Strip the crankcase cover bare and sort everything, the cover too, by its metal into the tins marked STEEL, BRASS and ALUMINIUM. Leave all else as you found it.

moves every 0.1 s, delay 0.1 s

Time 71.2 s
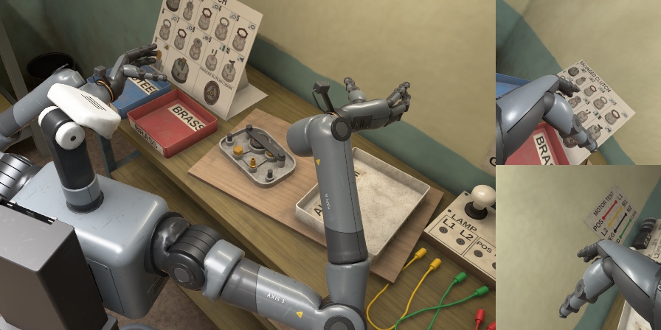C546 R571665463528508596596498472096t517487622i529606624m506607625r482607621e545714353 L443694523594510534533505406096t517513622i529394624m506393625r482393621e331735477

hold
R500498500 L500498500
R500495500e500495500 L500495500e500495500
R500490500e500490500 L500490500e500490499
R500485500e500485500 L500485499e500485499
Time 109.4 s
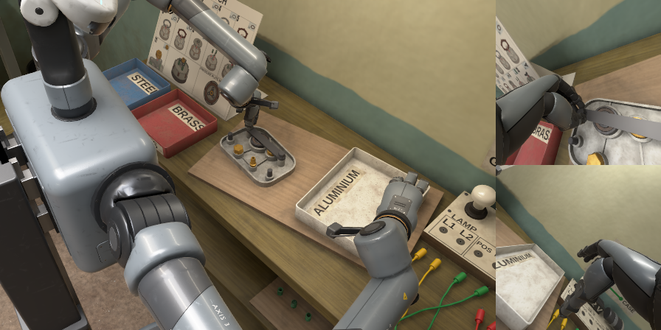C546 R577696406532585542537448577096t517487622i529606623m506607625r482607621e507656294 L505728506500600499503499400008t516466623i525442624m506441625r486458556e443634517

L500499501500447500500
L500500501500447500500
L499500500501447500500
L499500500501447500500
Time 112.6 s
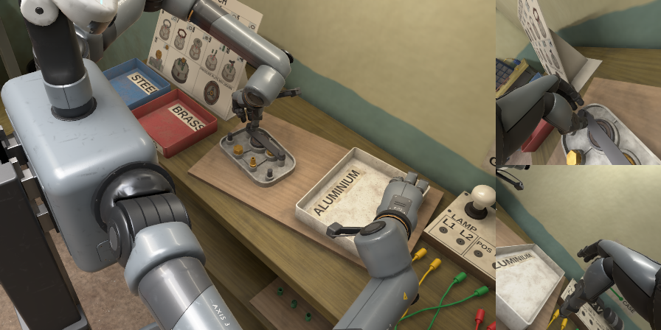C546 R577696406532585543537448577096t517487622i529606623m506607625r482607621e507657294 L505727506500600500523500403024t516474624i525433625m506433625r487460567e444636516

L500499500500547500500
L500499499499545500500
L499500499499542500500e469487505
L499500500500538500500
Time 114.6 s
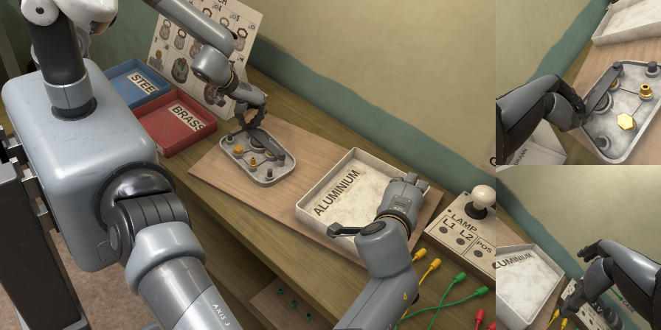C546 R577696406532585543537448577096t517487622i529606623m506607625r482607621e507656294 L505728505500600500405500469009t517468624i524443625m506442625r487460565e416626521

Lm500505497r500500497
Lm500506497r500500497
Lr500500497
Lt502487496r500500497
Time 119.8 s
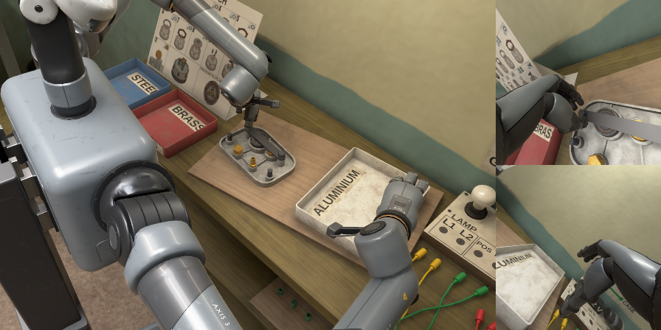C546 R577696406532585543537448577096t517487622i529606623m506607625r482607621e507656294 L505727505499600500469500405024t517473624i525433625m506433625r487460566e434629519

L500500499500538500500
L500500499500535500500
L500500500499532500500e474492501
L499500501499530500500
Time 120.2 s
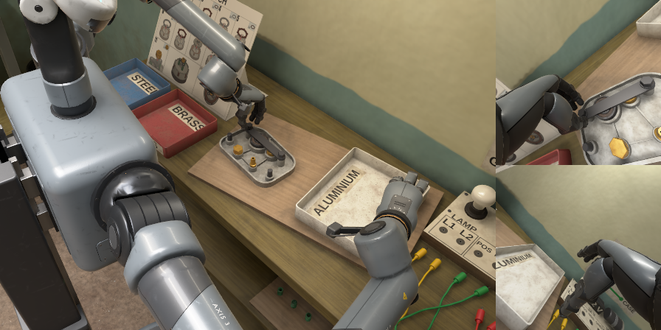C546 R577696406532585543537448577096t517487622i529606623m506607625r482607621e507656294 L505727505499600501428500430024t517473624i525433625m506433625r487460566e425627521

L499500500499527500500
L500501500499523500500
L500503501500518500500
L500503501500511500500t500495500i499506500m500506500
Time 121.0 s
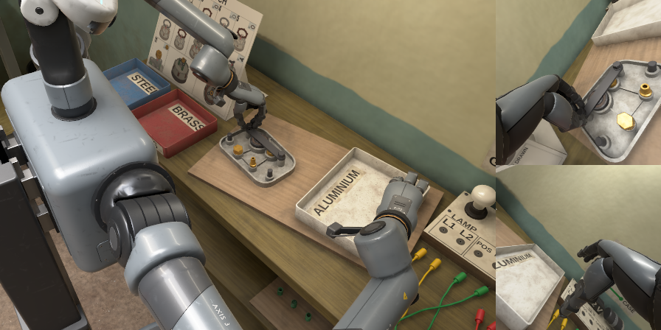C546 R577696406532585543537448577096t517487622i529606623m506607625r482607621e507656294 L505728505500600500405500469012t517469624i525441625m506440625r487460566e416625521

Lt500499499i500504499m500501499
Lt501492498i500504498m500503498
Lt501485496i500505497m500505497r500500497
Lt501484495i500506497m500506497
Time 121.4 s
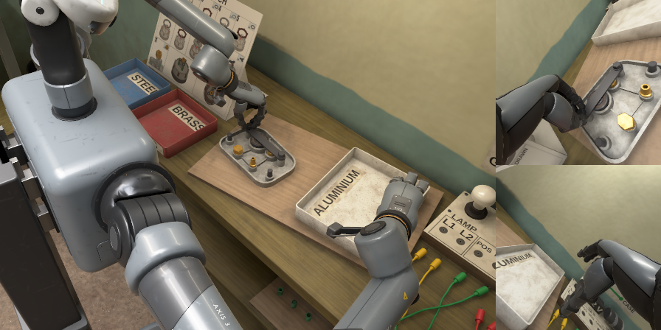C546 R577696406532585543537448577096t517487622i529606623m506607625r482607621e507656294 L505728505500600500405500469009t517468624i524443625m506442625r487460566e416625521

Lt501488497i500506498m500505498r500500497
Lr500500497
Lr500500497
Lr500500497
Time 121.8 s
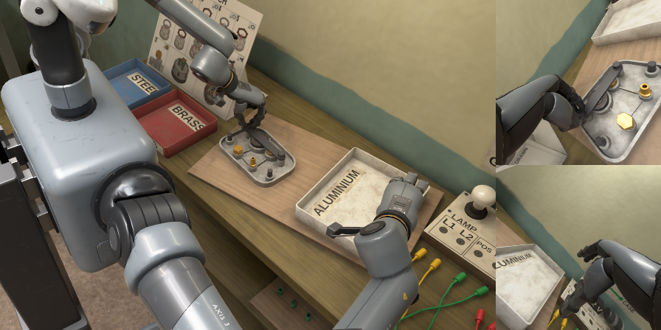C546 R577696406532585543537448577096t517487622i529606623m506607625r482607621e507656294 L505728505500600500405500469009t517467624i524443625m506441625r487460562e416625521

hold
Lm500506497r500499497
L500500501500497500500
L500500500500491500500
L500500501500483500500t501489497m500505498r500499499
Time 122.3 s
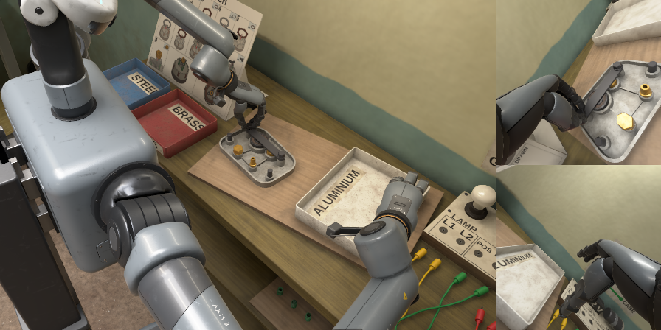C546 R577696406532585543537448577096t517487622i529606623m506607625r482607621e507656294 L505728505500600500406500466009t517467624i524442625m506442624r487459558e417625521

L500500501500477499500e512503500
L500500501500472499500
L500500501501468500500
L501499501501465500500t501488496m500506497r500499499
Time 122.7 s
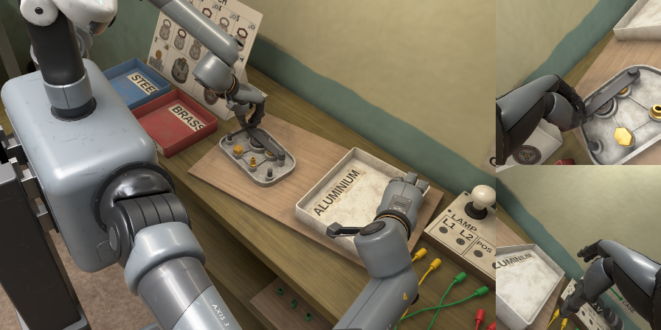C546 R577696405532585543537448577096t517487622i529606623m506607625r482607621e507656294 L505728505500600500425500434009t517467624i524443625m506442625r487458557e424627521

L501499501500462500500t501486496i499507498m500507497
L500499502500459500500t501485495i499508497e534509494
L500499502501455500500
L500499501501452500500
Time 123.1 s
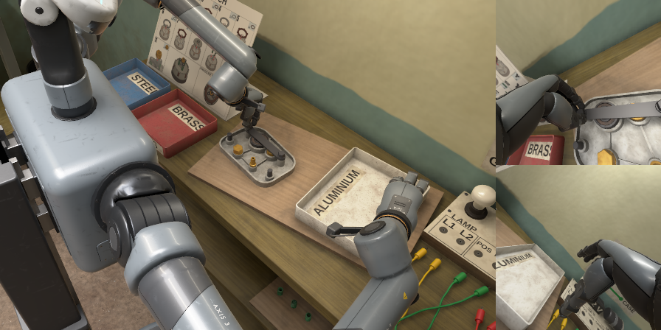C546 R577696406532585542537448577096t517487622i529606623m506607625r482607621e507656294 L505728506500600499476499403008t516467623i524443625m506442625r486457556e437631518

L500499501501450500500t502485495m500508496
L499499500501449500500
L499499500500450500500
L499499500500450500500e518517492
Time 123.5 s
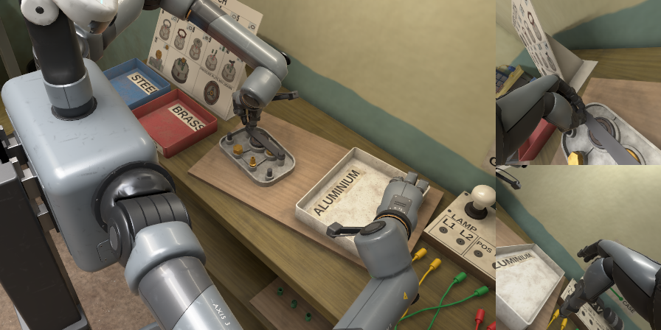C546 R578696406532585542537448577096t517487622i529606623m506607625r482607621e507656294 L505728506500600500550500413008t516467623i524443625m506441625r486457556e449640514

L499499499500449500500
L499499499501450499500
L499499499501450499500
L499499499500454500500
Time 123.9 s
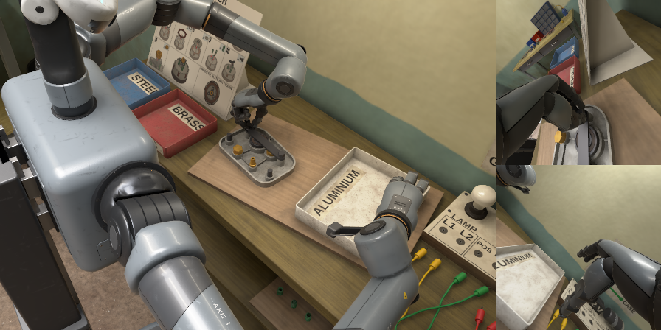C546 R577696406532585542537448577096t517487622i529606623m506607625r482607621e507656294 L505728506500600500593500464008t516466623i524443625m506441625r486457556e452646513

L499499499500463500500
L500499499500474500500t501493498i500504499m500504498
L500499499500486500500t499500500i500501500m500500501
L500499499500495499500t500501500i500499500m500499500
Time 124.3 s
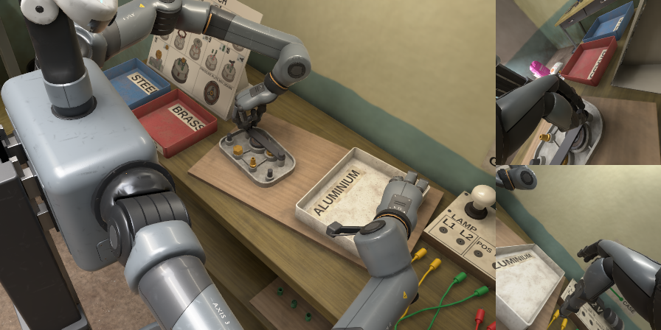C546 R577696406532585542537448577096t517487622i529606623m506607625r482607621e507656294 L504728506499600500597501523009t516467623i524442625m506441625r486457556e451652513

Lt500501500i500499500m500499500
L500500499500500500500t500502499i500498499m500498499
Lt500502500i500497500m500497500
Lt500506500i501491500m500494500r500501504
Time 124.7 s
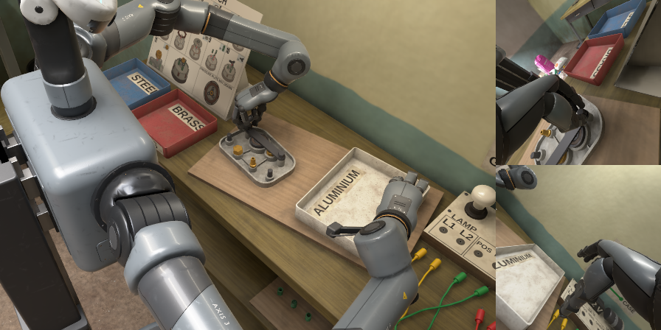C546 R577696406532585543537448577096t517487622i529606623m506607625r482607621e507656294 L504728506500600500597500526013t516469623i525440625m506439625r486457556e450652513

Lt500504501i501491500m500495500r500501505
Li500496499r500501505
Lr500501505
Lt501500500i500501500r500501505
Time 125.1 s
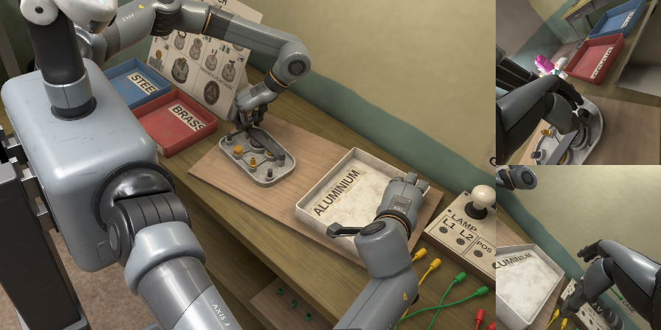C546 R577696405532585543537448577096t517487622i529606623m506607625r482607621e507656294 L504728505500600500597500526024t516474624i525432625m506433625r487458561e450652513

Lr500501504
L500496500
L500490500
L502486497500505500500r500500501
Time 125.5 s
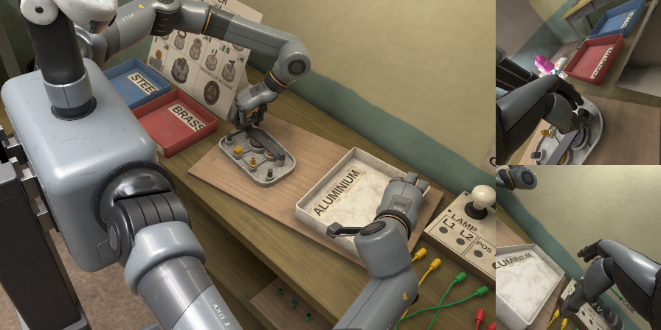C546 R577696406532585543537448577096t517487622i529606623m506607625r482607621e507656294 L504727506500600500597500526024t517474624i525433625m506433625r487460566e450651514

L506485493500513500500
Re500501500 L509488489500525500500t500501500i500499500m500499500e516477491
L511493487500538500500e520473488
L512497487500546500500m500499500e515478489
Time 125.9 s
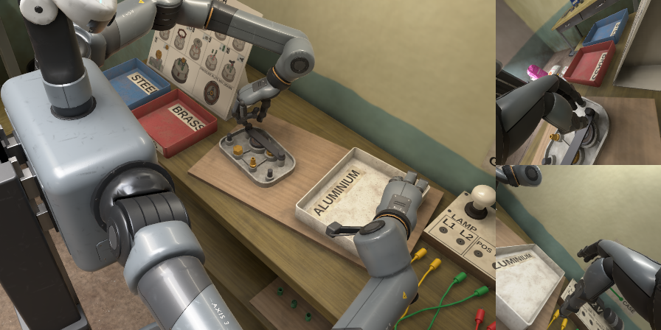C546 R577696406532585542537448577096t517487622i529606623m506607625r482607621e507657294 L507721502500600500600500497025t517474624i525432625m506433625r487460567e455643510

L510500488500549501500
L509500490500549500500
L509499490500548500500
L508500490500548500500
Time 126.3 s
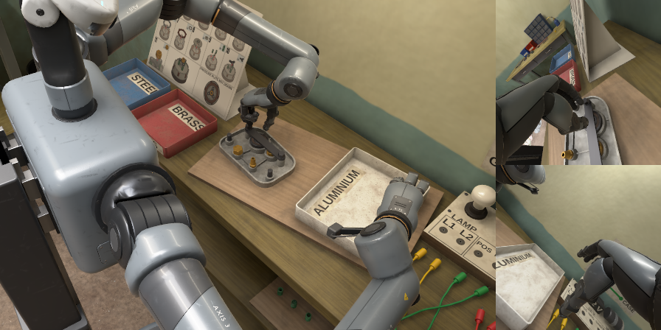C546 R578696405532585543537448577096t517487622i529606623m506607625r482607621e507657294 L512721497500600499578500437026t517474624i525432625m506432625r487460567e458637508

L508501490500548500500
L508500490500548500500
L508500490500549500500
L507500490500549501500
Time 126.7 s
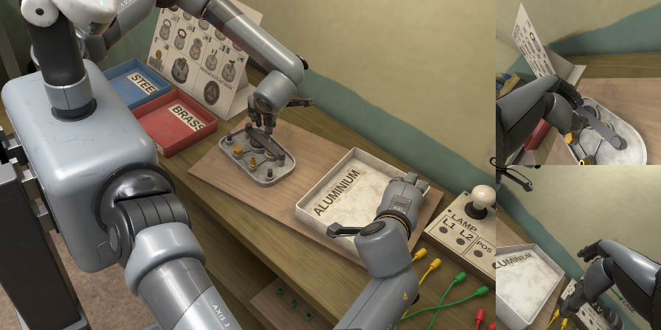C546 R577696405532585543537448577096t517487622i529606623m506607625r482607621e507657294 L515721493500600500515500401026t517474624i525432625m506432625r487460567e455630509

L507500490499548501500
L508501490499548500500
L509501489499548500500
L509501489499548500500
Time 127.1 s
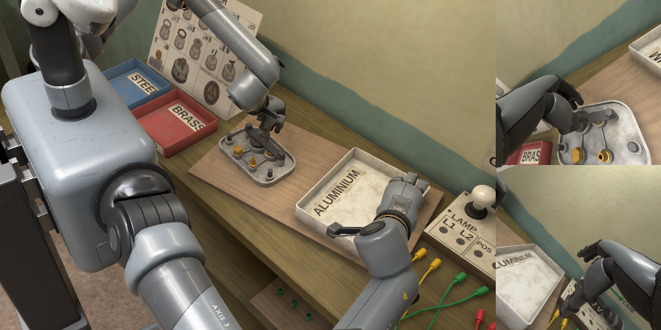C546 R577696406532585543537448577096t517487622i529606623m506607625r482607621e507657294 L519721488500600500443500418026t517474624i525432625m506432625r487460567e446625513

L510501488499549500500
L510501487499544501500
L511501487499534501500
L511500490499522500500
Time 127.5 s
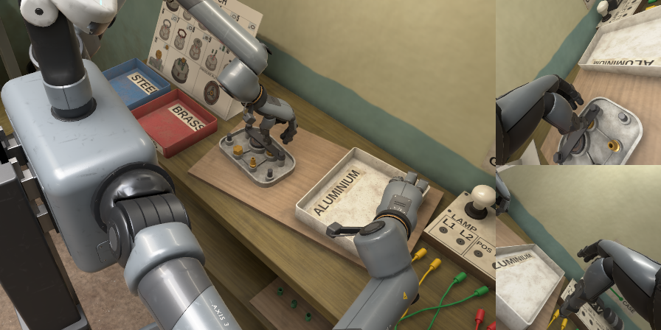C546 R577696406532585543537448577096t517487622i529606623m506607625r482607621e507657294 L523721482499600501402499482026t517474624i525432625m506432625r487460567e438623516

L507500496499510499500
hold
L499500501
hold
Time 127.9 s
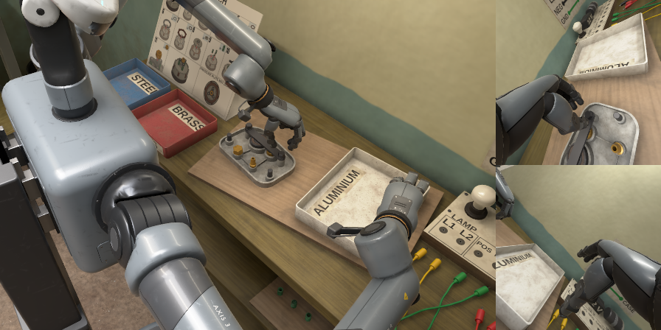C546 R577696406532585543537448577096t517487622i529606623m506607625r482607621e507657294 L526722480500600501400500497026t517474624i525432625m506432625r487460567e438624516

hold
L501505499
L501510498
L500512498
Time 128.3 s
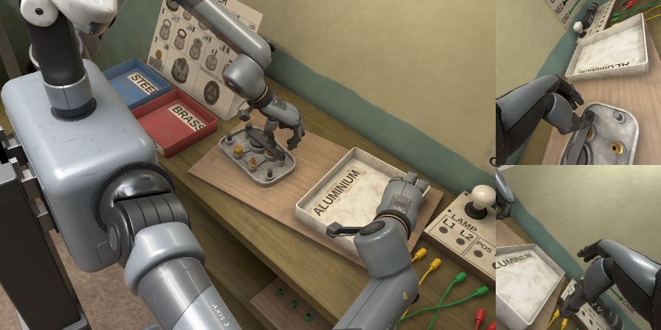C546 R577696406532585543537448577096t517487622i529606623m506607625r482607621e507657294 L526723479500600500400500496026t517474624i525432625m506432625r487460567e439625516

L500512499
L500510499
L499507499t500496500i500503500m500503500
L500504500t500494500i500505500m500506500
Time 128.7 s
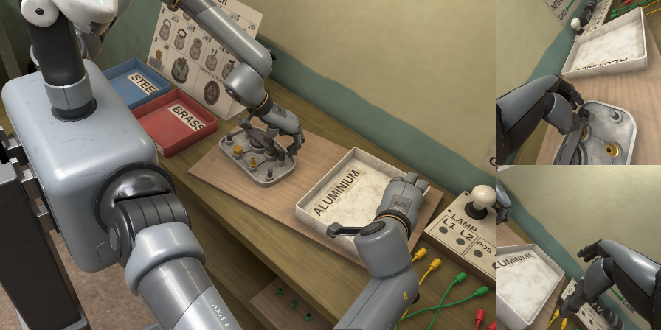C546 R577696406532585543537448577096t517487622i529606623m506607625r482607621e507657294 L526727479500600500400500496026t517474624i525432625m506432625r487460567e441627516

L500501500t500494500
Lt500495500i500505500m500506500
Lt500495500i500505500m500506500
Lt500497500i500505500m500506500
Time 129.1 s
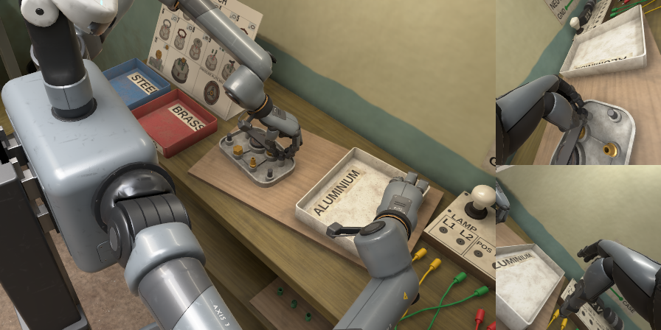C546 R577696406532585543537448577096t517487622i529606623m506607625r482607621e507657294 L526728479500600500400500496013t517468624i525438625m506439625r487460567e441628516

Lt500498499i500501500m500501499
Lt500492498i500503499m500503498r500500499
Lt501486496i500505498m500506497r500500497
Lt502483494i499507497m500508496
Lr500500497
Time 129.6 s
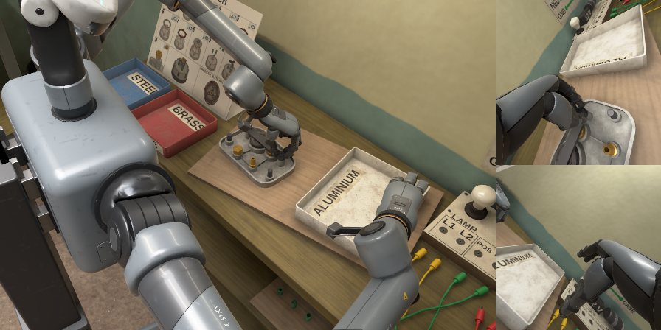C546 R577696406532585543537448577096t517487622i529606623m506607625r482607621e507657294 L526728479500600500400500496009t517466624i525440624m506441625r487460564e441628516

Lt502484494i499508497m500509496r500500497
Lr500500497
Lr500500497
hold
L500499500500499500500r500499497
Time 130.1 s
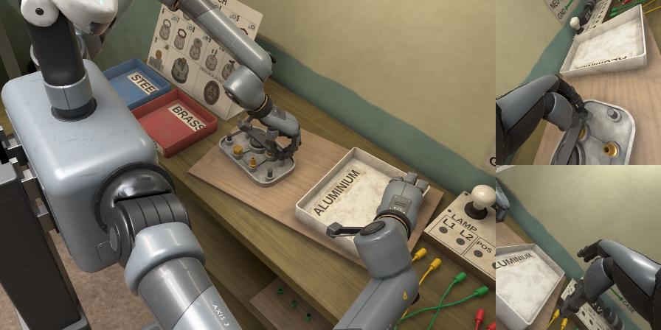C546 R577696406532585543537448577096t517487622i529606623m506607625r482607621e507657294 L526729479500600500400500496009t517466623i525440624m506441625r487460560e441628516

L500499500500493500500
L500499500500487500500
L500499500500480500500r500499498e507503498
L500499500500473500500
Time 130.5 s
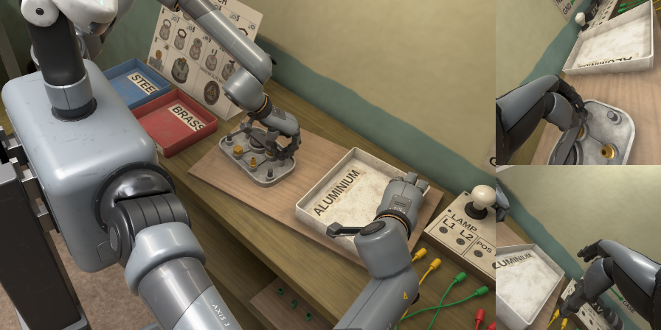C546 R577696406532585543537448577096t517487622i529606623m506607625r482607621e507657294 L526729479500600500402500482009t516466623i525440624m506441625r487459558e443629516

L500499499500468500500
L500498499500465499500
L501498499501462499500
L501498499501459500500
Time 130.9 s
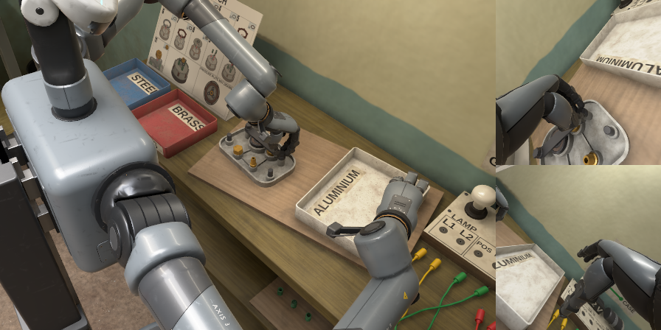C546 R577696406532585542537448577096t517487622i529606623m506607625r482607621e507657294 L526729479500600500418500443008t516465623i525440624m506441625r486458556e448632513

L501498499500455500500e530511482
L501498499500451500500
L502498499500449500500
L502498499500449499500
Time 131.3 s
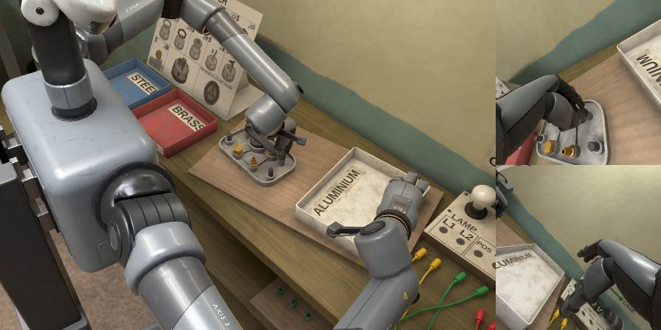C546 R577696406532585542537448577096t517487622i529606623m506607625r482607621e507657294 L526729479500600500472500404008t516465623i525440624m506441625r486458556e461638506

L501498499500449499500
L501498499500448500500
L500498500500448500500e516511481
L500498500500448499500e515504482
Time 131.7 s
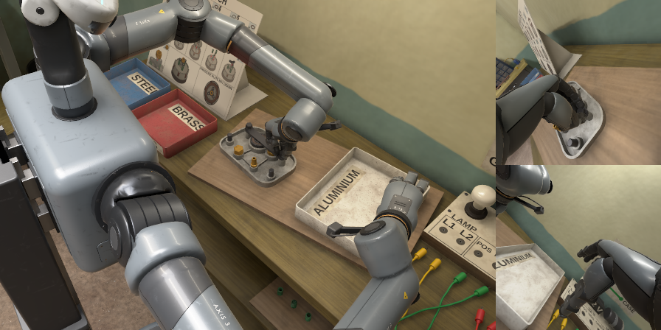C546 R578696406532585542537448577096t517487622i529606623m506607625r482607621e507657294 L526729479499600500548500412008t517465623i525440624m506441625r486458556e470648497

L500498500501449499500
L500498501500449499500e505511493
L499498501500449499500
L499498501500449499500
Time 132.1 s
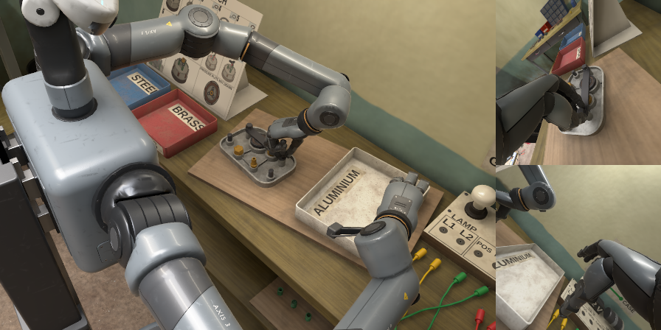C546 R578696406532585543537448577096t517487622i529606623m506607625r482607621e507657294 L527729479500600500596500473008t517465623i525440624m506442624r486458556e474652491

L499498500500449499500
L499498501501449500500
L499498500500449500500
L498499500500448499500
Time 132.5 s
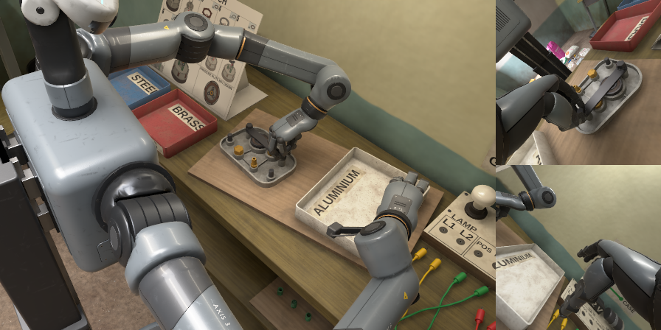C546 R578696406532585543537448577096t517487622i529606623m506607625r482607621e506657294 L527729480500600500582500557008t517465623i525440624m506443624r486458556e467659499

L498499499500448499500
L498499499500448500500
L498499499500448500500
L498499498500449499500
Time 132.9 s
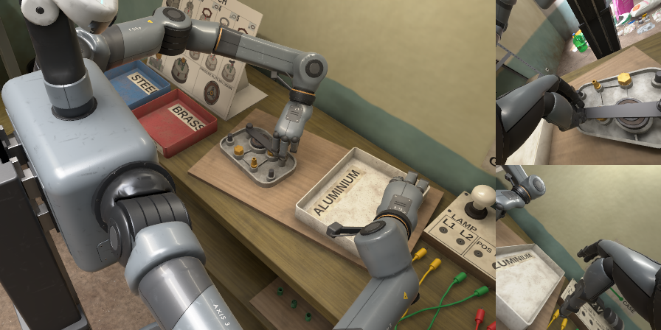C546 R577696406532585543537448577096t517487622i529606623m506607625r482607621e506657294 L526729480500600500526500597008t517465623i525440624m506443624r486458556e454662509

L498499498501449499500
L498499498501449500500
L498499498500450499500
L498499497500453499500
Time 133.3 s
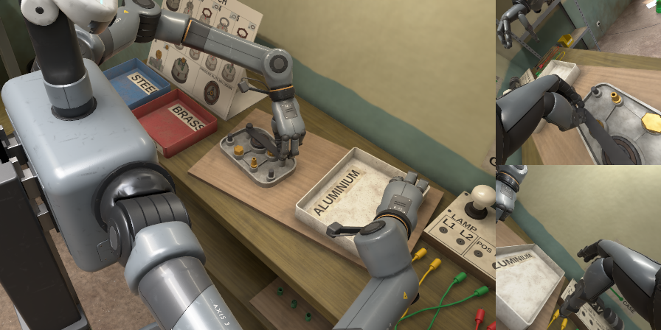C546 R577696406532585543537448577096t517487622i529606623m506607625r482607621e506657294 L526728480499600501442499581008t517465623i525440624m506443624r486458556e432657520

L498499497500465499500e491472505
L498499498500478499500
L499499499500485500500
Re500501500 L499500497500487500500e510474498
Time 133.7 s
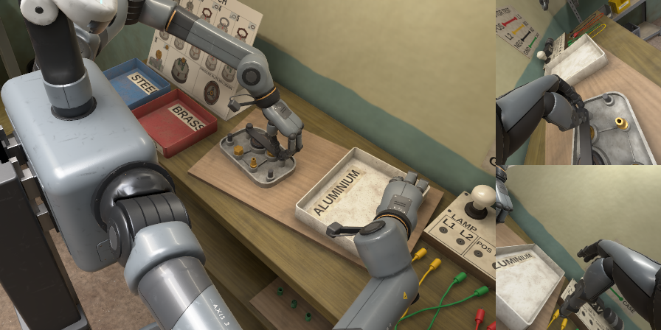C546 R577696406532585543537448577096t517487622i529606623m506607625r482607621e507657294 L526728480500600500411500545008t517465623i525440624m506443624r486458556e430648522

L498501495500489501500t501491498i500506499m500504499e522455492
L498501494500493501500t500498500i500501500m500501500e529446485
L498501501501495501500t500501500i500499500m500499500e525453483
L498501505501497501500i500498499m500498500
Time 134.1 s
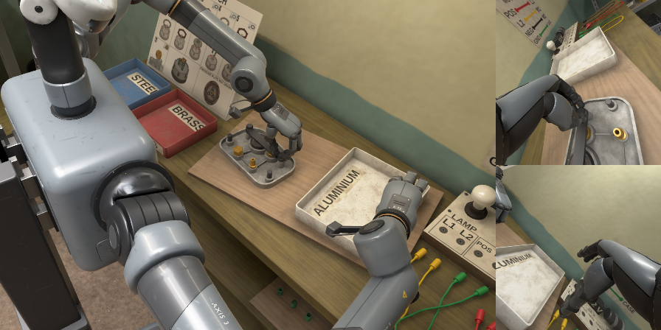C546 R577696406532585542536448577096t517487622i529606623m506607625r482607621e507657294 L526728478500600499406501533009t517467624i525440625m506443624r486458556e438632518

L499501505501499500500t500501499i500498499m500497500
Lt500502500i500498500m500497500
L499500502500500500500t500506500i501495500m500492500r500501503
R500500501 Li500495500r500501505
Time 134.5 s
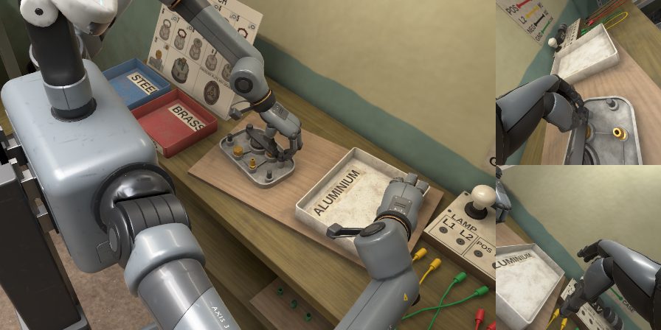C546 R577696405532585543537448577096t517487622i529606623m506607625r482607621e506657294 L526728479500600500405500531014t517468623i525436624m506440624r486458556e441626516

L500500500i500495500r500501505
R500500499 L501500499i500499500r500501506
L501499498500505500500i500502500r500501505
L501497498500517500500
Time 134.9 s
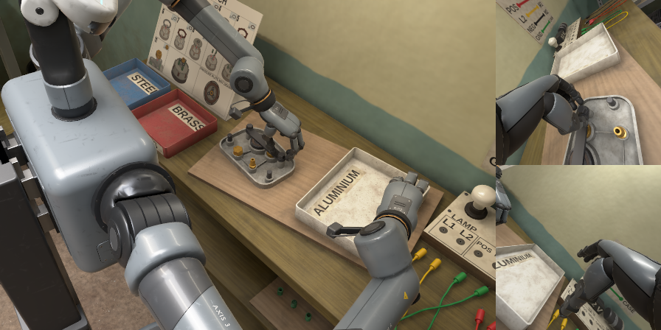C546 R577696406532585543537448577096t517487622i529606623m506607625r482607621e507657294 L526728479500600500405500531025t517473623i526431624m506433624r487460564e440628517

L500497500499527500500r500500502
L500497502499535499500
L501498501499542499500
L501500500500548500500
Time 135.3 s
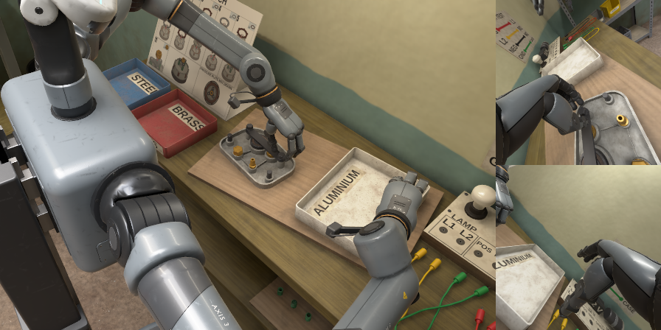C546 R577696406532585542537448577096t517487622i529606623m506607625r482607621e507657294 L525727480500600500427500569024t517473623i525433624m506433624r487460566e435646520

L501500499500551500500
L501500499500552500500
L500500500500553500500
L500500501500553500500
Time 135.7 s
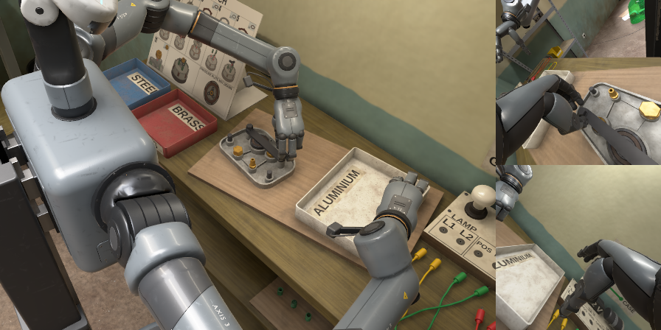C546 R577696406532585542537448577096t517487622i529606623m506607625r482607621e506657294 L526727479500600500496500600024t517473623i525433624m506433624r487460566e450654513

L500500502501553500500
L501500501502553501500
L501499501502553501500
L501499501502553500500
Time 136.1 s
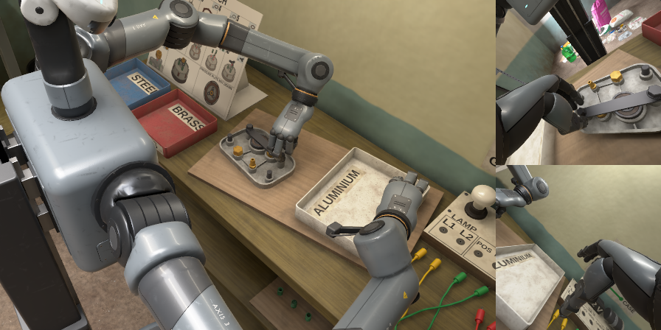C546 R577696406532585542537448577096t517487622i529606623m506607625r482607621e506657294 L526727479501600499569501573024t517473623i525433624m506433624r487460566e467654500

L500500502502553500500
L500500502502553500500
L500499502502553500500
L500499502502553500500
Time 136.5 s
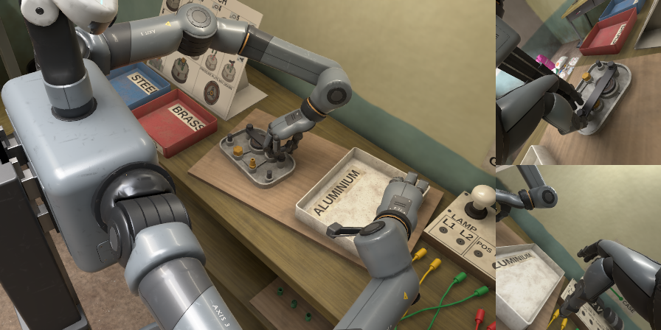C546 R577696406532585542537448577096t517487622i529606623m506607625r482607621e506657294 L526727479501600498600499501024t517473623i525433624m506433624r487460566e474649491

L500500502501553500500
L500500502501553501500
L500499501501553501500
L500499501500552500500e492470506
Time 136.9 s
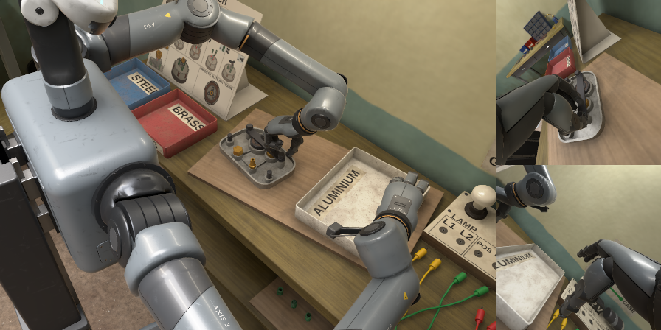C546 R577696406532585543537448577096t517487622i529606623m506607625r482607621e506657294 L526727479500600500577500436024t517473623i525433624m506433624r487460566e474641491

L500500501500552500500e488476511
L500500500500552501500
L499500499499551501500t499500500
L499500500499550500500
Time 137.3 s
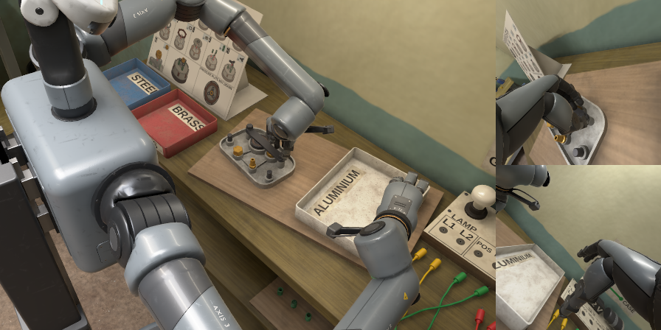C546 R577696406532585543537448577096t517487622i529606623m506607625r482607621e506657294 L527727479500600500497500400024t518474623i525433624m506433624r487460566e467628497

L499500501500549500500
L499500501500546500500
L499501501499542501500
L499501501499538501500t499500500
